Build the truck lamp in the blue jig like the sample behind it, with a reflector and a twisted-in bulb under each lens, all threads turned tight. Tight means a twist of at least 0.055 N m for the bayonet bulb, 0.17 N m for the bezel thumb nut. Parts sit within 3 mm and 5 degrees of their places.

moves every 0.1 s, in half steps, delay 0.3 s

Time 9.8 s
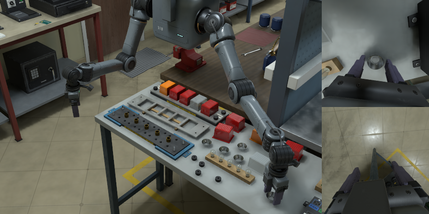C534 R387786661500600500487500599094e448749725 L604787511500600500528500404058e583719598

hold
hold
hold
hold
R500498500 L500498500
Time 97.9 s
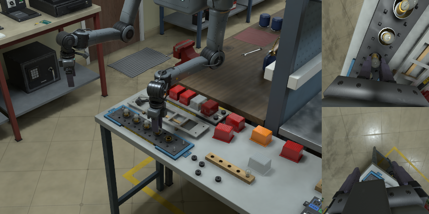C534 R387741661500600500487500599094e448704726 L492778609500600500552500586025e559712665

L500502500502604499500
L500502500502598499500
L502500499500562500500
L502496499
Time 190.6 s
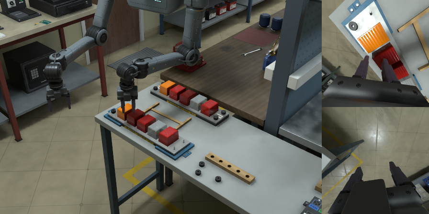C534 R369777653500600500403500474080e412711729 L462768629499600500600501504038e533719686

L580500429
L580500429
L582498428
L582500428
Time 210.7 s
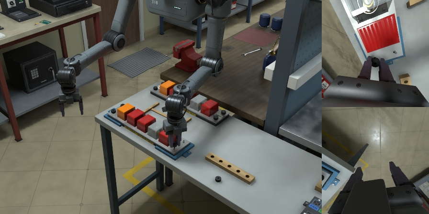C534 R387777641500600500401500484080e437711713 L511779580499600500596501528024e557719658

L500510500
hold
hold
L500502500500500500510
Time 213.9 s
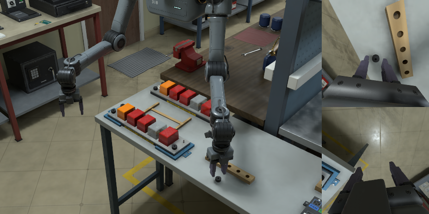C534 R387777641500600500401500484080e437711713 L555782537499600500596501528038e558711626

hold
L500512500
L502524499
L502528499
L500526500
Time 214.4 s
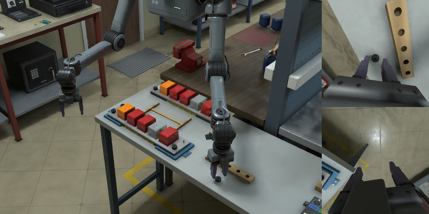C534 R387777641500600500401500484080e437711713 L555783537499600500596501528038e558711626

L500516500
hold
hold
L500500500500500500482
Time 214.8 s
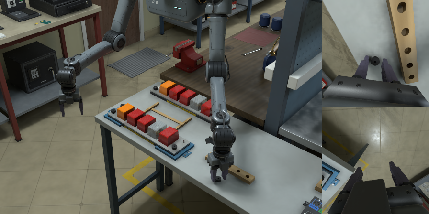C534 R387777641500600500401500484080e437711713 L555788537499600500596501528038e558710624

hold
hold
hold
hold
hold
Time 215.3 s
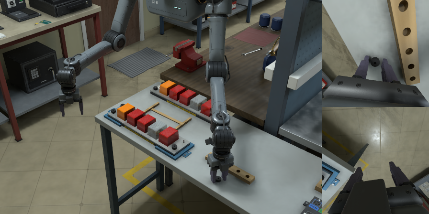C534 R387777641500600500401500484080e437711713 L555789537499600500596501528038e558710624

hold
L500500500500500500496
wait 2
L498488501
L496474505
L486460523
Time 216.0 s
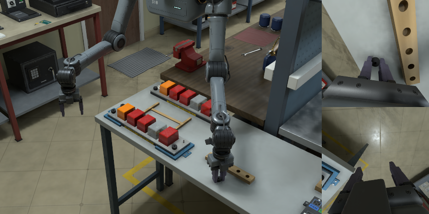C534 R387777641500600500401500484080e437711713 L555789537499600500596501528023e558710624

L475452542
L460460567
L449472583
L445478591
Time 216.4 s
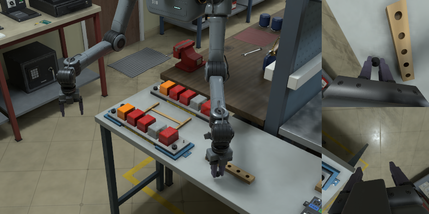C534 R387777641500600500401500484080e437711713 L552780542499600500596501528023e558713632

L445478591
L445478591
L446480590
L446480590
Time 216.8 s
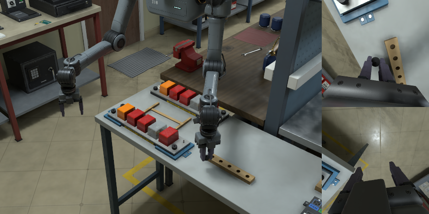C534 R387777641500600500401500484080e437711713 L541774561500600499596501528023e558718650

L448480589e517502563
L451486582
L456494572
L471506547
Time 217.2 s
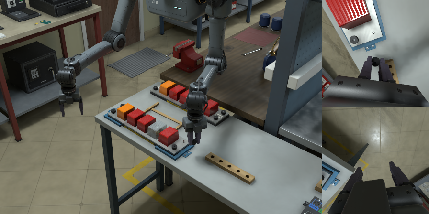C534 R387777641500600500401500484080e437711713 L529770580500600499596500528023e563720665

L485514524
L494510509
hold
hold
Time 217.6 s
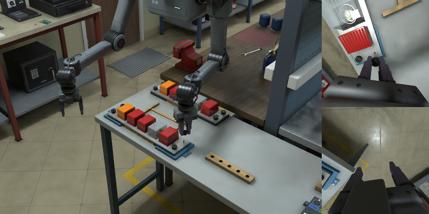C534 R387777641500600500401500484080e437711713 L523770592500600500596500528023e566719671

hold
L500500500
L500502500
L500514500
L501528497
L501532497
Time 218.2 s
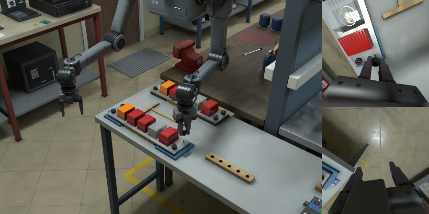C534 R387777641500600500401500484080e437711713 L522771592499600500596501528023e566719671

L499530498
L500524500
L500516500
L500516500
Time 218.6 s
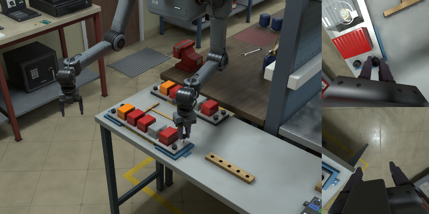C534 R387777641500600500401500484080e437711713 L522777592499600500596501528023e565719671

L500516500
L500510500
L500504500
hold
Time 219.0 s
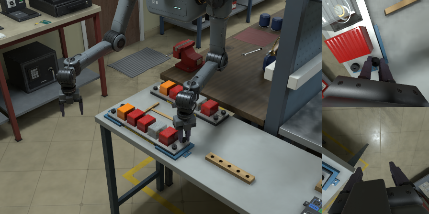C534 R387777641500600500401500484080e437711713 L522781592499600500596501528023e565719672

hold
L500502500500500500510
L500502500500500500509
hold
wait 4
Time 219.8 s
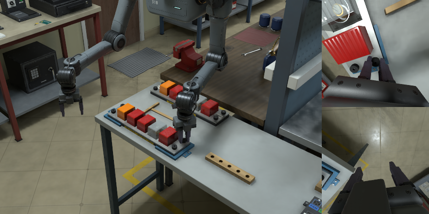C534 R387777641500600500401500484080e437711713 L522782592499600500596501528032e565719672

hold
R511498502500500500460 L500500500500458500500
R528494506500500500460 L500500500500418500500
R553490511500500500460 L500500500500404500500
R575484516 L500500500500402500500
R590480520 L501500502500404500500
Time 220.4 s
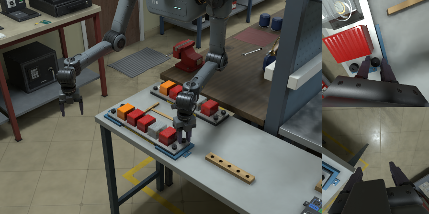C534 R388777642499600500401500484080e439712714 L522782592499600500588501548032e565719671

R598480522502500499460 L503500501500404500500
R601480523 L500500500500404500500
R602480522 L499500498499404498500
R602486522 L499500498500404500500
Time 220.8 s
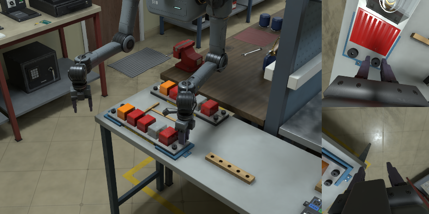C534 R405773645499600500401499484050e454717721 L522782592499600499532501595032e564719669

R597500521 L500500500502404499500
R568534516500498500500 L498500501502404499500
R536560508500490500500 L500500500500404500500
R512544504500458500500 L498500501500404500500e494500487
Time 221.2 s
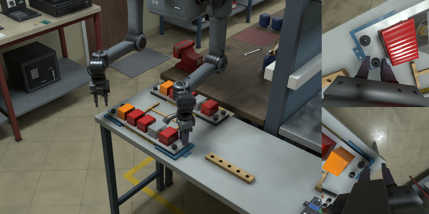C534 R428769650499600500401499484032e467719731 L522782592500600499459501591032e563720665

R503514501499426498500 L500500500500410500500e502500492
R501502497501412497500 L502500499499444498500
R499500498502410499500
R497498499500410500500 L499500498500498500500
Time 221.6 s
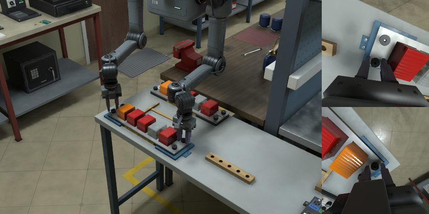C534 R436778652499600500407499462032e464720734 L522782592500600499409500540032e561720662

R499500503500410500500
R500500500500410500500
R502500499500410500500
R502500499500410500500e496496486
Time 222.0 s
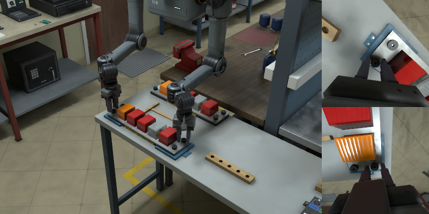C534 R435778652499600500453500412032e464719730 L522782592501600499403501525032e561720661

R500500500502410499500e498498494
R498500501502410499500e502500499
R500502500500410500500e500500500
R500500500500410500500e498502501
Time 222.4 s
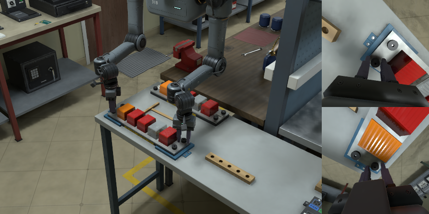C534 R436778652500600500520500402032e463719727 L522782592501600499403501525032e561719661

R500500500500408500500e499500503
R500500500500408500500e500500500
R499500503500410500500e501500497
R500500500500412500500e501500497
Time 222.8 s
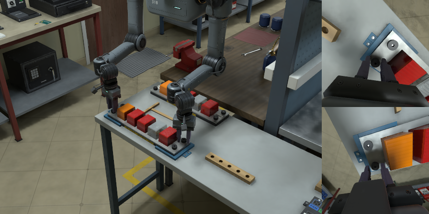C534 R436778652500600500578500437032e463719727 L522781592501600499403501525032e561719661

R500500500500414500500
R500500500500432500500e499500496
R499500498500456500500
R500500500500476500500
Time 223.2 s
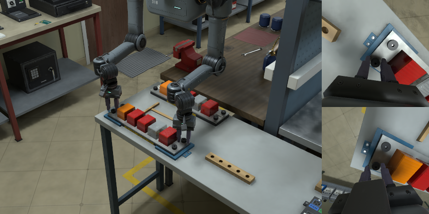C534 R436778652500600500600500501032e463718726 L522782592501600499403501525032e561720661

hold
hold
hold
R501510502 L499504503
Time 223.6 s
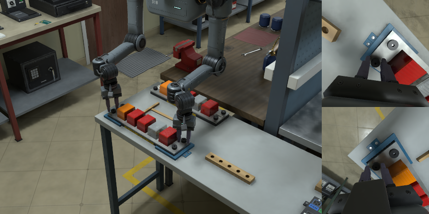C534 R436778652500600500595500531032e463718726 L522782592501600499403501525032e561720661

R504522502 L499506503
R502522503 L499506503
R501518502500500500486 L500502500500500500486
R500510500
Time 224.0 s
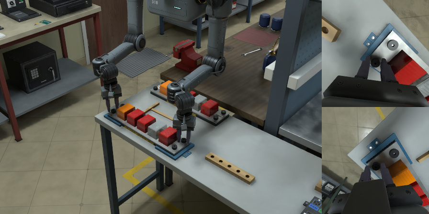C534 R436779652500600500595500530032e459719727 L522782592501600499403501525032e560720662

hold
L500500500
hold
hold
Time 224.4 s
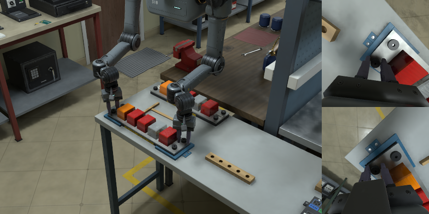C534 R436782652500600500595500530026e456718729 L522783592501600499403501525032e559720662

R500500500500508500494 L500500500500508500500
R500500500500546500500 L500500500502546499492
R500500500500588500500 L500500500502588499500
R500500500500606500500 L500500500502606499500
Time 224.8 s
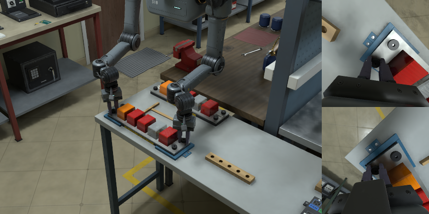C534 R436782652500600500596500530022e456718729 L522783592501600499403501526024e560720662

R500500500500608500500 L501500502502608499500
R501500502500610500500 L501500502502608499500
R501500502500610500500 L501500502500608500500
R501500502500608500500 L500500500500608500500
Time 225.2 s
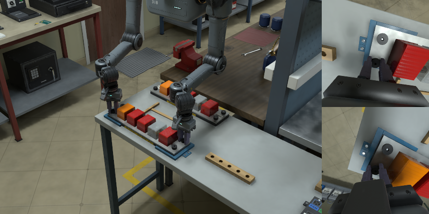C534 R436783652500600500594500466022e460719733 L522783592501600500439501579024e563720666

R500500500500608500500 L500500500502608499500
R500500500500610500500 L500500500501608497500
R500500500500610500500 L501500502501608497500
R500500500500608500500 L501500502502608499500
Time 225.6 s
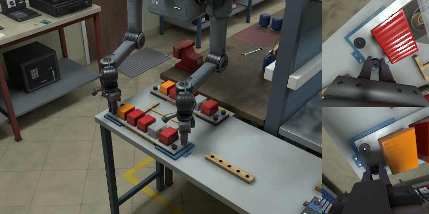C534 R436783652500600500538500408022e462719736 L522783592501600499517501599024e565719669

R500500500500608500500 L501500502502608499500
R501500502500608500500 L501500502502608499500
R501500502500608500500 L503500501502608499500
R500500500500608500500 L503500501502610496500
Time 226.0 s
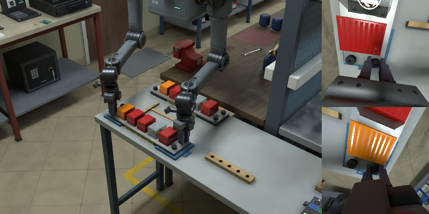C534 R436783652500600500457500410022e463720738 L522783592500600498584500554024e566719671

R500500500500608500500 L502500499501608497500
R500500500500608500500 L502500499501608497500
R500500500500608500500 L502498499501608497500
R500500500500608500500e497498481 L502498499501608497500
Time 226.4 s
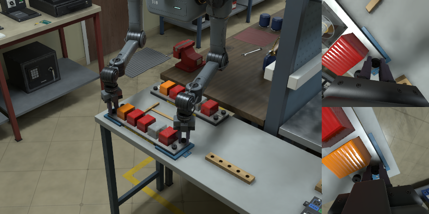C534 R436783652500600500404500471022e464720738 L522783592500600499596500474024e565719672

R502500499500610500500 L502498499501610497500e494502476
R502500499500610500500 L503498498501608497500
R502500499500608500500 L502498496501608497500
R500500500500608500500 L502498496499608498500
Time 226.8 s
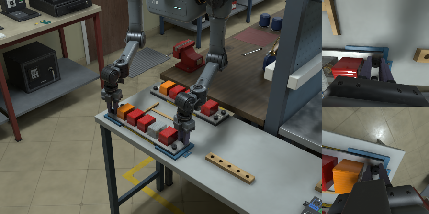C534 R436783652500600500414500551022e463719734 L522783592500600499545499411024e564719669

R500500500500608500500 L502498496499608498500
R500500500500608500500 L502498496501608497500
R500498500500608500500e501498483 L502498496501608497500e496500486
R500498500500608500500e498500497 L502498496499608498500e500500500
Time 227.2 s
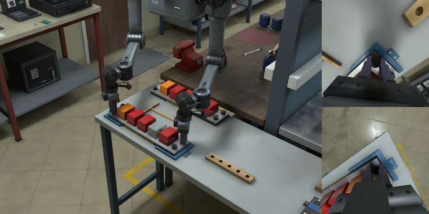C534 R436783652500600500481500598022e464719729 L522783592500600499465499407024e562719664

R500498500500608500500e497500502 L502498499501608497500e500500500
R500498500500608500500e496500505 L501498497501608497500e496500498
R500498500500608500500e498500504 L501498497502608499500e496500498
R500498500500610500500e497500502 L501498497501608497500e497500499
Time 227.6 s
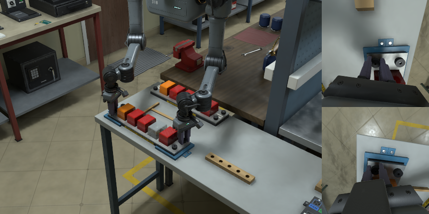C534 R436783652500600500559500580022e464718726 L522783592500600499407500463024e562720662

R500498500500610500500e499500498 L501498497501608497500e499500498
R500498500500608500500e499500498 L501498497501608497500e497500495
R500498500500600500500e498500501 L501498497501602497500
R500498500500562500500 L501498497499564498500e497500492
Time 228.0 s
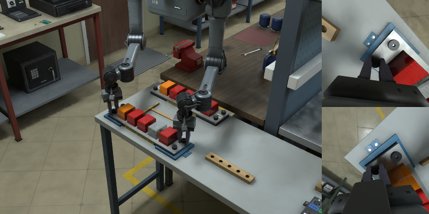C534 R436783652500600500599500510022e465718726 L522783592500600500410500544024e561719662

R499498498500522500500
hold
hold
hold
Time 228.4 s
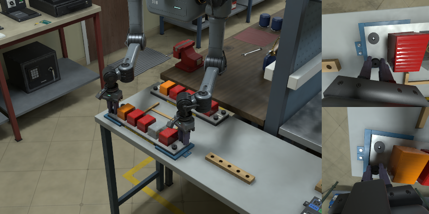C534 R436783652500600500589500454022e464719726 L522783592501600500450501587024e561720660

R500498500500500500510 L500498500500500500510
L500498500500500500508
hold
hold
hold
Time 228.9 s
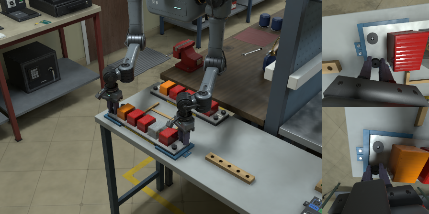C534 R436783652500600500588500453022e464719726 L522783592500600500450500587024e561720660

R498500501
R500500500500492500500 L501500502500492500500
R500500500500456500500 L500500500500454500500
R500502500500418500500 L500500500500414500500
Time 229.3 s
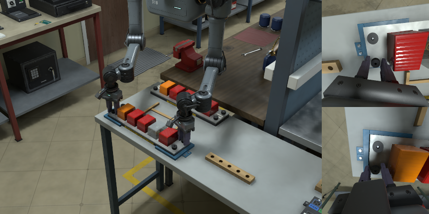C534 R436782652500600500588500453032e464719726 L522782592500600499450501586032e561720661

R499502503500402500500 L499500503500394500500
R501500502500398500500 L498500501498392501500
R500498500500398500500 L500500500498392501500
R500500500499398498500 L502500499497392499500
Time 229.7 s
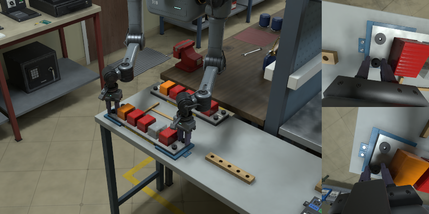C534 R436783652500600500600500494032e463719730 L522782592501600500417500556032e561720665

R500500500499398498500 L500500500497392499500
R500500500500398500500 L500500500498392501500
R500500500500398500500 L498500501498392501500
R500500500500398500500 L498500501498392501500
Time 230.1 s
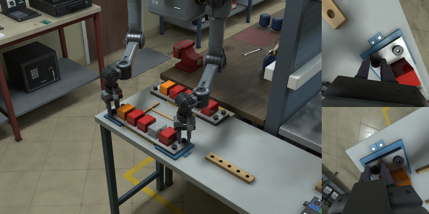C534 R436783652500600500575500566032e463720735 L522783592501600500403501476032e564720669

R500500500499398498500 L502500499498392501500
R500500500499398498500 L500500500500394500500
R502500499500398500500 L500500500500392500500
R499498498500400500500 L500498500498392501500
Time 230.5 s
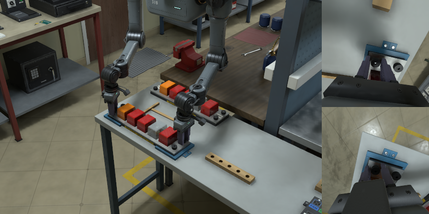C534 R436783652500600500506500600032e463720737 L522783592500600499452499412032e565719671

R499498498500398500500 L500500500498392501500
R500500500500398500500 L500500500500392500500
R500500500500398500500 L499500498500392500500
R500500500500398500500 L499500498498392501500
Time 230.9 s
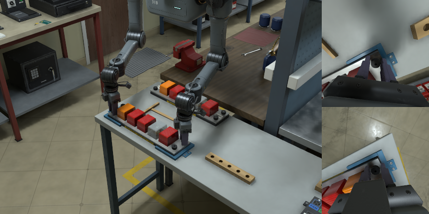C534 R436782652500600500434500575032e463720738 L522782592500600499533499405032e566719672

R500500500500398500500 L500500500498392501500
R500500500500398500500 L501500502500392500500
R500500500502398499500e490498480 L500500500500392500500e490500478
R500500500502398499500 L500500500500392500500
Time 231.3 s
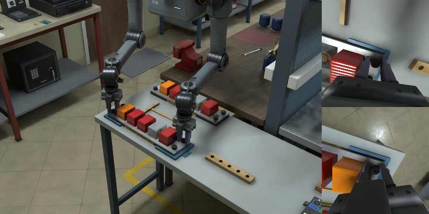C534 R436783652499600500400499506032e462720737 L522783592500600499592499460032e566719670

R499500498500398500500 L499498498500392500500
R500500500500398500500 L500500500500392500500
R500500500500398500500 L500500500498392501500
R500500500502398499500 L500500500500392500500
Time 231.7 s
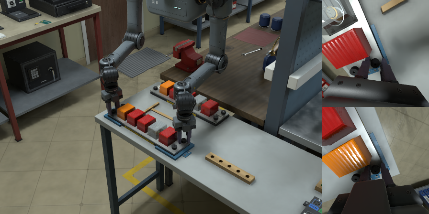C534 R436783652500600500426500433032e460719733 L522783592501600499591500541032e563720666

R500500500502398499500e489498483 L500500500500392500500e495500489
R502500499500398500500e496498493 L502500499500392500500e504500502
R502502503500398500500e497500499 L502502503500392500500e503500501
R501500502500398500500e500500500 L500500500500392500500e499500498
